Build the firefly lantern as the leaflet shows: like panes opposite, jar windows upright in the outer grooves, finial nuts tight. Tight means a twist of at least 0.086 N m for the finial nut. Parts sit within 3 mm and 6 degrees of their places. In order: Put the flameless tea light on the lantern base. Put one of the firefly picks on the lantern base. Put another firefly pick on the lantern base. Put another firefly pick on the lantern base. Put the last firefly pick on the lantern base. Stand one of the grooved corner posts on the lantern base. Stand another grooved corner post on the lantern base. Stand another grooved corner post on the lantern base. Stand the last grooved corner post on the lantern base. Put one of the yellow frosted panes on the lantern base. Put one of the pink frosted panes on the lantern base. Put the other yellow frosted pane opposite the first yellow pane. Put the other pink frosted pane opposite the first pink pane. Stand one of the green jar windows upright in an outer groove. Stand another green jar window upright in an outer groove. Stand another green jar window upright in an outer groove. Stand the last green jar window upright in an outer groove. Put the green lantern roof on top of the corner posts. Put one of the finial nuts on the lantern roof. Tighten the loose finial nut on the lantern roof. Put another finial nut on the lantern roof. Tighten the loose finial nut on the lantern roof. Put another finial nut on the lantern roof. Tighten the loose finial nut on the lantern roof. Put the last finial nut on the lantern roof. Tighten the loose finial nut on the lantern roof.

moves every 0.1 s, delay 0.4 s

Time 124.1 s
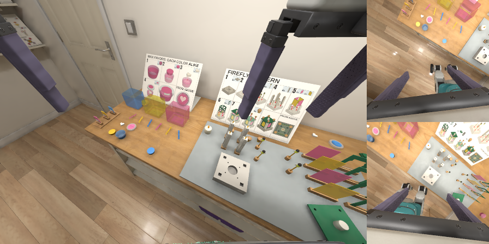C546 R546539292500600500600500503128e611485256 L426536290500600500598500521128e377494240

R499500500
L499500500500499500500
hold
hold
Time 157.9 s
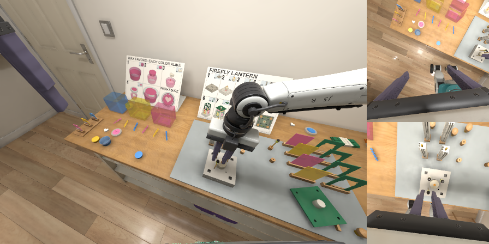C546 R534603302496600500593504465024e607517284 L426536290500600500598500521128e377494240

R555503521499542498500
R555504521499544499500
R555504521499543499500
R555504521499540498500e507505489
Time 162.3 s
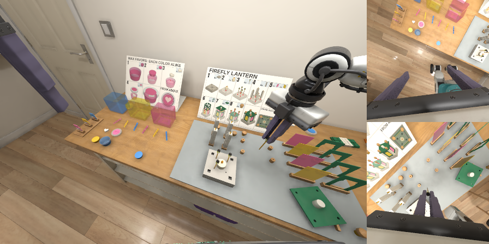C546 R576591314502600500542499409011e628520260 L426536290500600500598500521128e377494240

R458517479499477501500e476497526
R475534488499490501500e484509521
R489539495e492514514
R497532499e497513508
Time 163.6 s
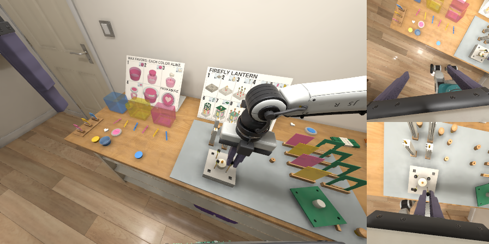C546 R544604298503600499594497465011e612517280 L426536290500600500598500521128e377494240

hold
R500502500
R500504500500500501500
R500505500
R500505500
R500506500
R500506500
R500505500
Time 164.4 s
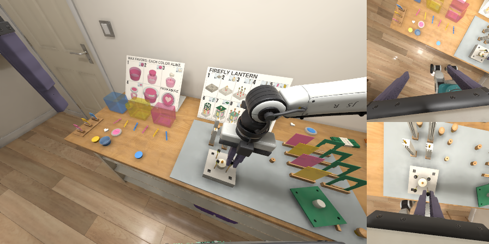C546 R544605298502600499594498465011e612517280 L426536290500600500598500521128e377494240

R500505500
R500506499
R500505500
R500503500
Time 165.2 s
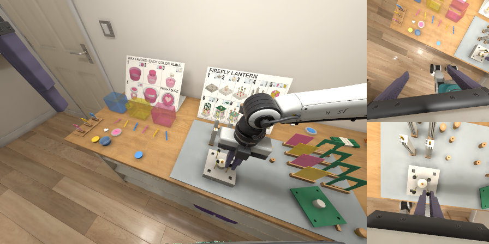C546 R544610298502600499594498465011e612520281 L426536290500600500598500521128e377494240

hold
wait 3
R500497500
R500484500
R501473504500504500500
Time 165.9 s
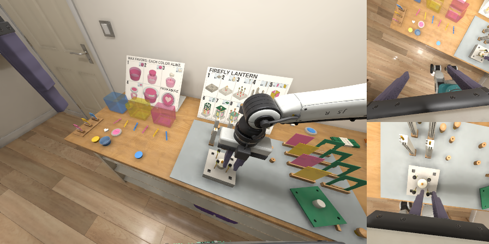C546 R544610298503600499594497466035e612520281 L426536290500600500598500521128e377494240

R504473518500516500500
R506478530500529500500e499490498
R506486531500537501500e498491499
R506492528500541501500
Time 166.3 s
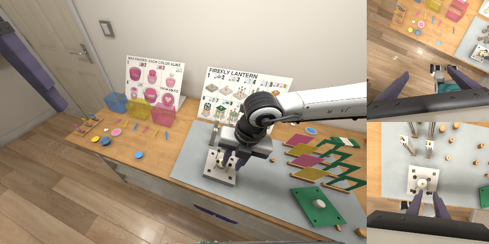C546 R544607298502600500594498465034e612519280 L426536290500600500598500521128e377494239

R506495526501542500500
R505496524501542500500
R505497524501543500500
R506498526501542500500e494496504
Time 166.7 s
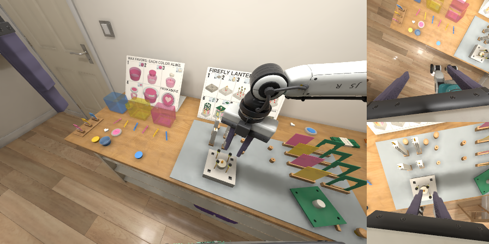C546 R546597308501600499573498432034e612515279 L426536290500600500598500521128e377494239

R506499527501538500500e492495505
R506501526501532500500e492498506
R505507521501521500500
R503511515501510500500
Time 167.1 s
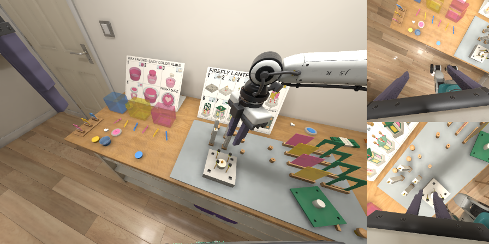C546 R549595320500600499516499401034e611514280 L426536290500600500598500521128e377494240

R502507508501504500500
hold
hold
hold
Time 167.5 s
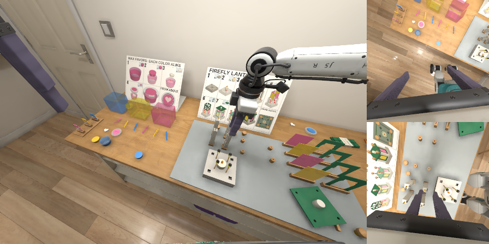C546 R551596330500600499468499405034e607514283 L426536290500600500598500521128e377495240

hold
R500513499
R501525499
R501527499
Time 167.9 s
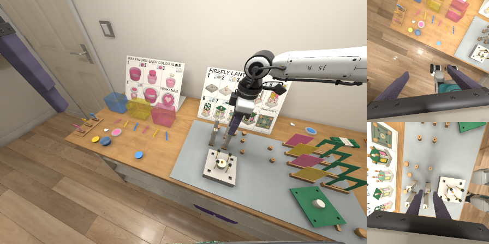C546 R552598333500600500465500406034e607515284 L426537290500600500598500521128e377495240

R500521500500500499500
R500511500
R500503500
hold
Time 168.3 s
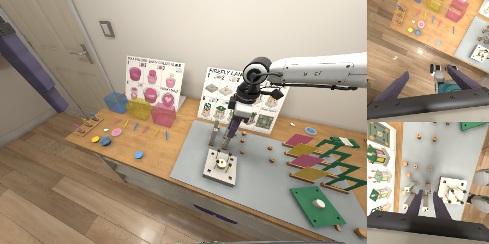C546 R552604332500600500465500406034e607517284 L426537290500600500598500521128e377495240

hold
R500500500500500500479
hold
hold
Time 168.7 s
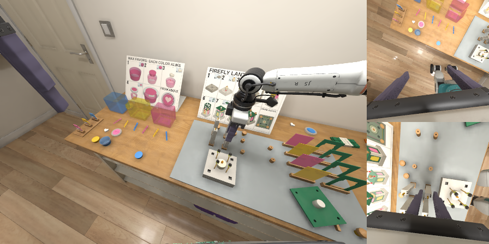C546 R552610332501600500465500406034e606519286 L426537290500600500598500521128e377495240

hold
R500498500
R500489500
R499477500500499501492
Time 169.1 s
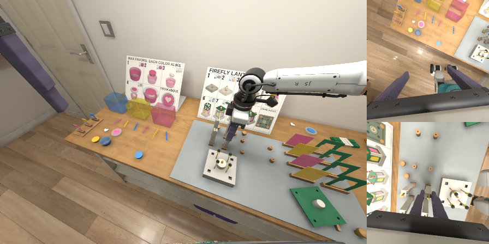C546 R552610332501600500465500406020e606519286 L426537290500600500598500521128e377495240

R495466497500494500500
R491461492500487500500e498481495
R487466490500474500500
R486475489500464499500
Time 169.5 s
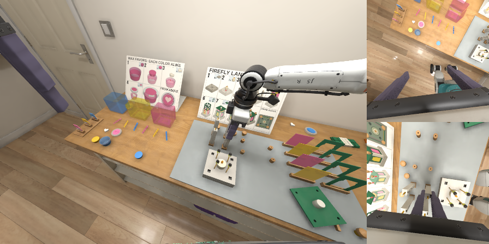C546 R552606332500600500465500406020e606519285 L426537290500600500598500521128e377495240

R486482490499460499500
R487485491499459500500
R488487491499458500500e497497501
R488488490500458500500e496495501
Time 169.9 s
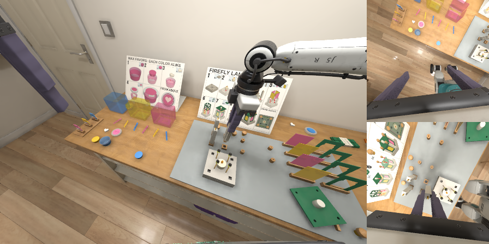C546 R548591329500600501495501400020e606512283 L426536290500600500598500521128e377495240

R487488490500459500500e496497502
R486491490500461500500e495499503
R485503489499467500500e494503505
R486516490499475500500e494507507
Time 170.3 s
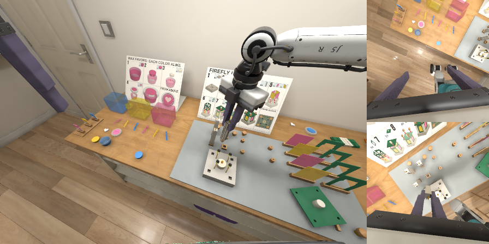C546 R542584325501600500556500417020e605510284 L426536290500600500598500521128e377495240

R491529494500486500500
R498538498
R500534500
R500523500
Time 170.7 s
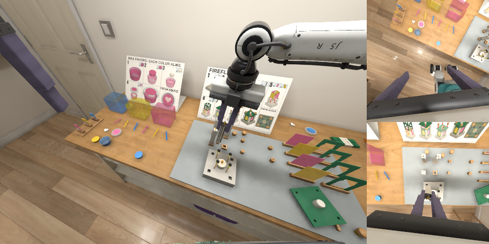C546 R536583320500600500591500458020e602510285 L426536290500600500598500521128e377495240

R500511500
hold
hold
hold
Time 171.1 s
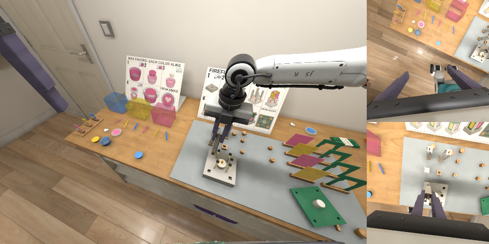C546 R534598319500600500594500465020e601516288 L426536290500600500598500521128e377495239

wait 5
R500501500
R500504500
R500506500
R500505500500499500500
R500505500
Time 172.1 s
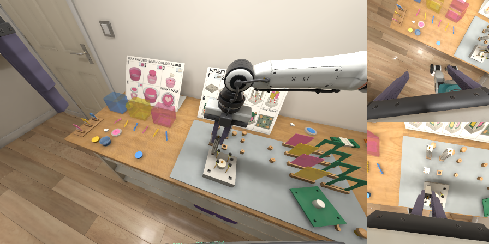C546 R534599319500600501594500465020e601518288 L426537290500600500598500521128e377495240

R500506500
R500506500
R500505500
R500505500
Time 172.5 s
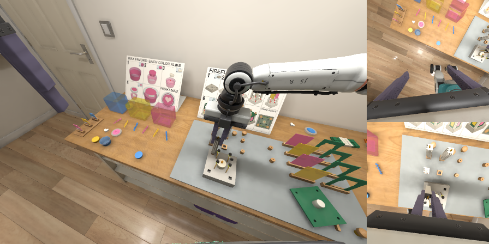C546 R534601319500600500594500466020e601519289 L426537290500600500598500521128e377495240

hold
R500501500
hold
hold
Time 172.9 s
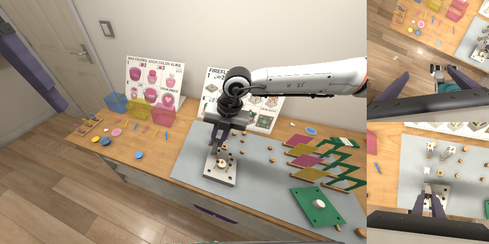C546 R534604319500600500594500466020e601520289 L426537290500600500598500521128e377495240

R500501500500500500514
hold
hold
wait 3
R500495500
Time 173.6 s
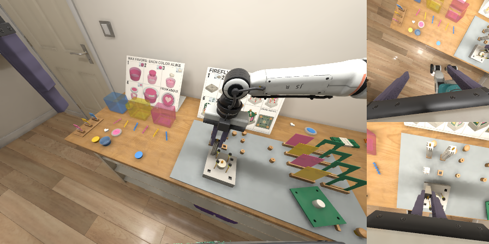C546 R534605319500600501594500466020e601520289 L426537290500600500598500521128e377495240

R500483500
R501473506e500485496
R502472520
R503480533
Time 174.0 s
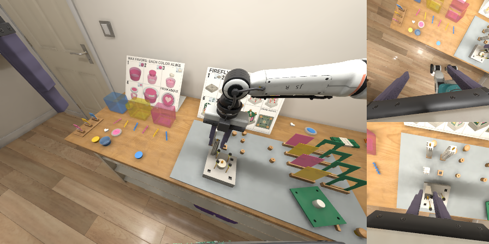C546 R534605319500600500594500466034e601520289 L426537290500600500598500521128e377495240

R504494538
R504507535
R502514523500500500500
R501514512
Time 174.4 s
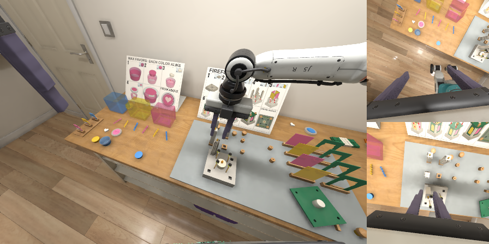C546 R535594325500600501594500466034e600516289 L426536290500600500598500521128e377495240

R501508504
hold
R500500500
hold
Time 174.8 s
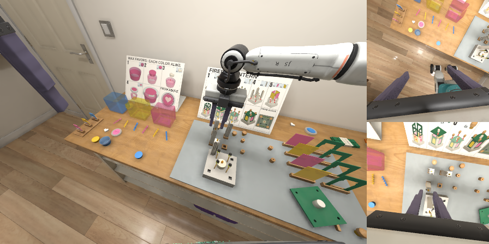C546 R536597337500600499594500466034e595519292 L426536290500600500598500521128e377494240

hold
R500513500
R501525500
R501527500
R501522500
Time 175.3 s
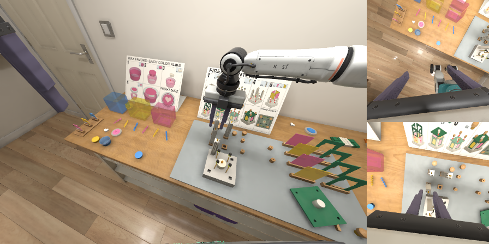C546 R536598338500600500594500466034e595520292 L426536290500600500598500521128e377494240

R500512500
hold
R500500500500500501500
R500500500
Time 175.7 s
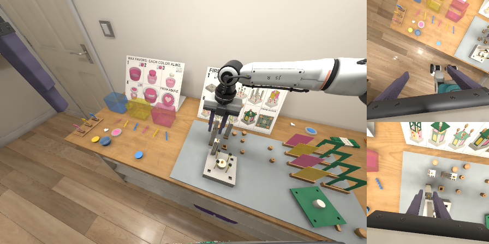C546 R537607338500600500594500466034e595524293 L426536290500600500598500521128e377495240

R500500500500500500479
hold
hold
hold
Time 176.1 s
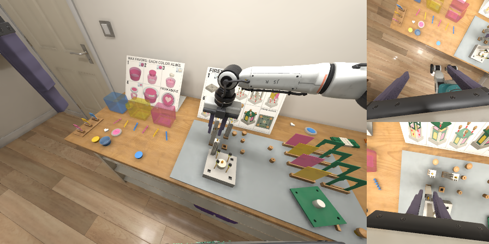C546 R537610338500600500594500466034e595525294 L426536290500600500598500521128e377495240

hold
hold
R500498500500500500492
R500489500e500493499
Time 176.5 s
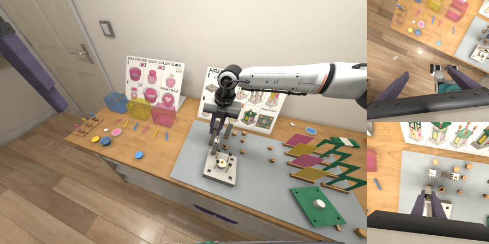C546 R537610338500600500594500466020e595525294 L426536290500600500598500521128e377495240

R501479499e502488497
R505469492e509484492
R510464484e516481487
R517464474
R522466466
R525469462
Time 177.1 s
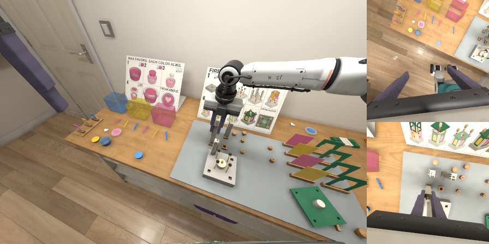C546 R537605338500600500594500466020e595522293 L426536290500600500598500521128e377495240

R525474462
R521493467
R516513474
R509529486e511510492
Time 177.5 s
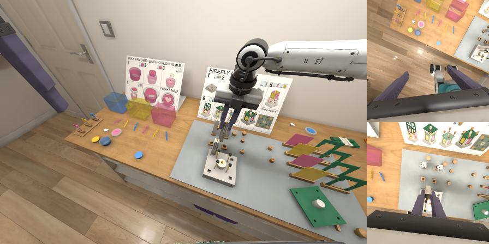C546 R544589327500600501594501466020e606515284 L426537290500600500598500521128e377495240

R503535496e502510501
R501531500
R500522500
R500511500
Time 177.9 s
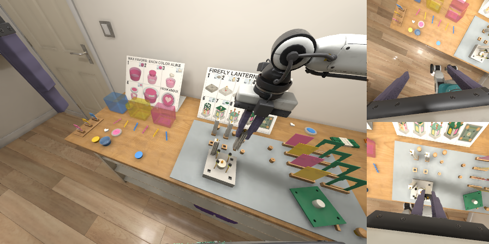C546 R553586313500600501594500466020e617515274 L426537290500600500598500521128e377495240

R500503500
R500500500500501500500
hold
hold
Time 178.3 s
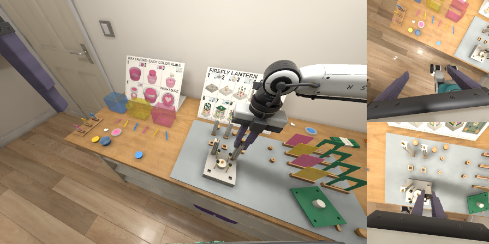C546 R554598312500600500594500466020e618520274 L426536290500600500598500521128e377494240

hold
hold
hold
hold
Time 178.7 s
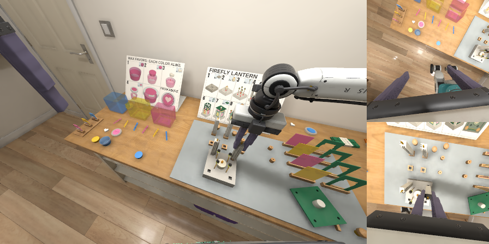C546 R554599312500600500594500465020e618520275 L426536290500600500598500521128e377494240

R500501500
R500503501
R500505501501499500500
R500506501
R500505500
R500505500
R500506500
R500506500
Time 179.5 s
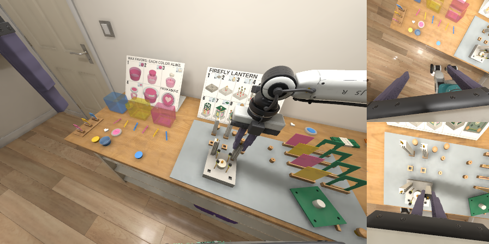C546 R554601312500600501594500466020e618520275 L426536290500600500598500521128e377494240

R500505500
R500503500
hold
hold
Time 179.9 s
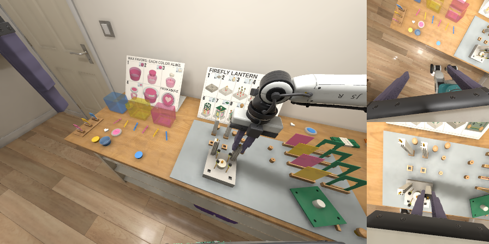C546 R554603312500600501594500466020e618521275 L426536290500600500598500521128e377494240

R500500500500500500514
hold
hold
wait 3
R500499500
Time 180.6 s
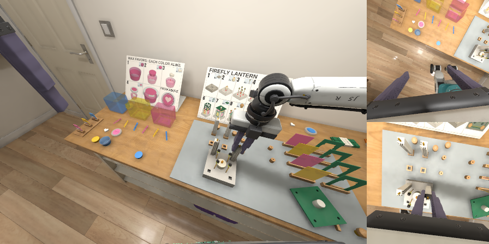C546 R554604312500600501594500466020e618522275 L426536290500600500598500521128e377495240

R500488500
R500475501
R502471516
R504475535e488488509
R504486549
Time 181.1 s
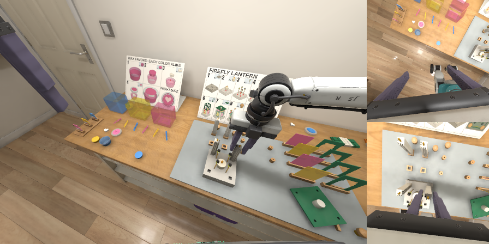C546 R554604312500600501594500466034e618522275 L426536290500600500598500521128e377495240

R505497556
R505504555500500500500
R505508549
R504512536
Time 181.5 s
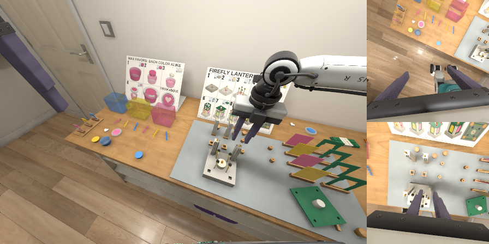C546 R555593320500600501594501466034e616518276 L426536290500600500598500521128e377495240

R503516521
R502512510
hold
hold
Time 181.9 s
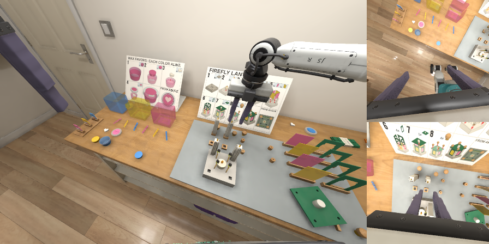C546 R557593343499600499594500466034e605520286 L426536290500600500598500521128e377494240

hold
hold
R500513500
R500526500499500500500e497506503
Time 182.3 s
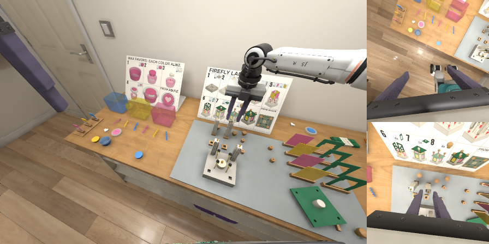C546 R558598349500600500594500466034e602522289 L426536290500600500598500521128e377494240

R501528499e498509503
R500521500e499509502
R500512500
hold
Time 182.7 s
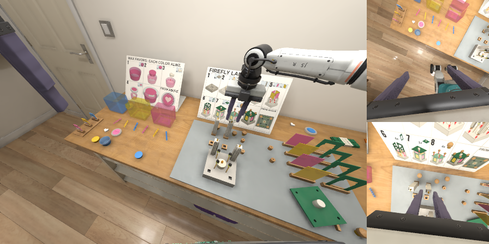C546 R558600349500600501594500466034e603523289 L426536290500600500598500521128e377494240

hold
hold
R501500500500500500479
hold
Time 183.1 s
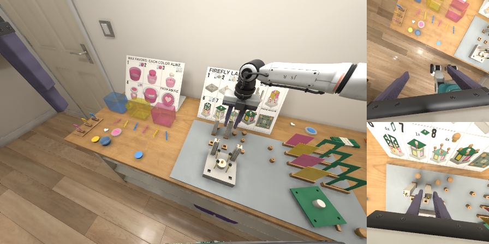C546 R558609349500600499594500466034e602526290 L426536290500600500598500521128e377494240

R500500500
hold
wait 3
R500500500500500500492
R500494500
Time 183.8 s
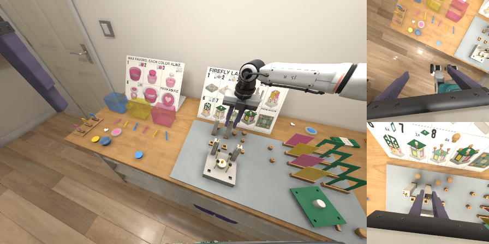C546 R558609349500600499594500466020e602526290 L426536290500600500598500521128e377494240

R500482500
R500468500
R500456499
R498447497
R495443493500501500500
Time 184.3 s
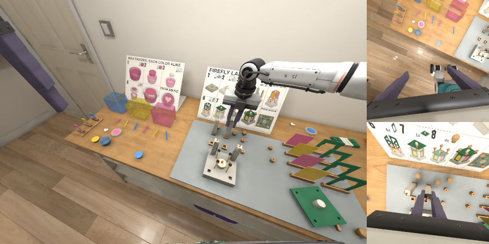C546 R558607349500600499594500466020e602526290 L426536290500600500598500521128e377494240

R491450486500512500500
R486462477499528500500e500476492
R483475473499539500500
R484485475499543500500
